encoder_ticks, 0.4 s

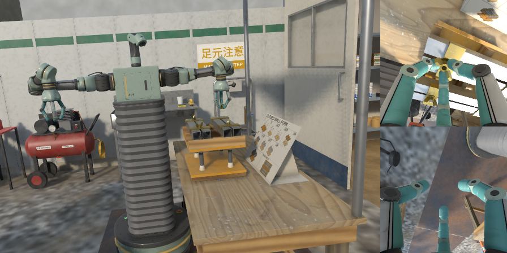R joints 86 82 -68 120 -131 134 90, 347 -430 313, 0 0 -100, 17 98 0, 56, tips 0 -36 146, 31 18 146, -31 18 146. L joints 70 100 -61 125 -121 119 37, 266 484 288, -2 0 -100, 63 78 -2, 12, tips 0 15 147, 12 -7 147, -11 -6 146. Torso joints 428. Base. Camera 1925 112 537, -97 10 -21, 12 99 -7
3021,2981,1274,3415,556,3568,3069,56,0,-36,146,31,18,146,-31,18,146,2846,3190,1353,3475,669,3400,2473,12,0,15,147,12,-7,147,-11,-6,146,428,0,0,2048

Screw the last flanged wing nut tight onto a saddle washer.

3021,2983,1275,3417,558,3567,3069,56,0,-35,146,31,18,146,-31,18,146,2831,3132,1371,3488,652,3405,2463,0,0,6,142,2,2,141,-3,-1,141,428,0,0,2048
